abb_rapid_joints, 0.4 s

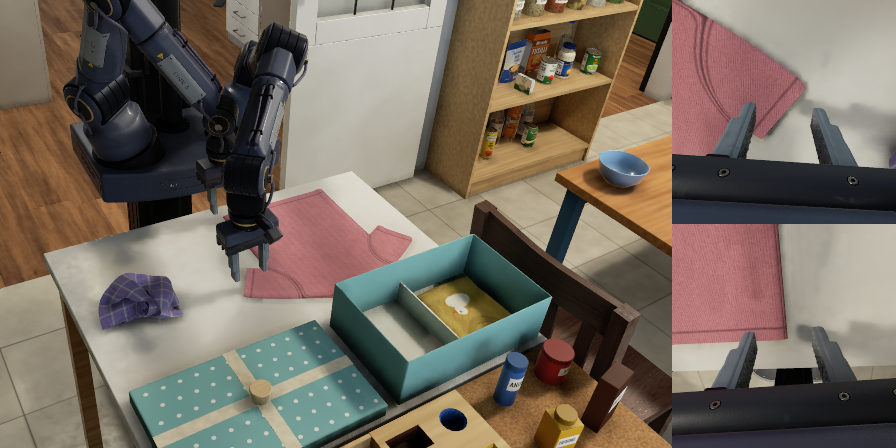R joints -29 37 5 121 -30 35 58, 330 -14 52, 0 7 -100, 3 -100 -7, 50. L joints -29 69 2 56 -24 70 43, 559 -70 56, 0 7 -100, 3 -100 -7, 50. Torso joints 463. Base. Camera 1499 -562 945, -66 48 -58, 53 84 10
T_ROB_R: MoveAbsJ [-29.4,37.2,4.8,120.7,-29.5,35.1,58.0], vmax, fine, tool0;
T_ROB_R: g_MoveTo 50.2;
T_ROB_L: MoveAbsJ [-28.9,68.9,2.1,55.5,-24.0,69.8,42.5], vmax, fine, tool0;
T_ROB_L: g_MoveTo 50.1;
Set_torso [462.6];
Set_base [0.0,0.0,0.0];

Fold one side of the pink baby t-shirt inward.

T_ROB_R: MoveAbsJ [-30.2,39.3,3.6,121.0,-30.7,32.4,59.4], vmax, fine, tool0;
T_ROB_R: g_MoveTo 46.2;
T_ROB_L: MoveAbsJ [-28.9,70.5,1.8,55.5,-24.2,68.2,43.1], vmax, fine, tool0;
T_ROB_L: g_MoveTo 46.1;
Set_base [-0.1,0.0,0.0];
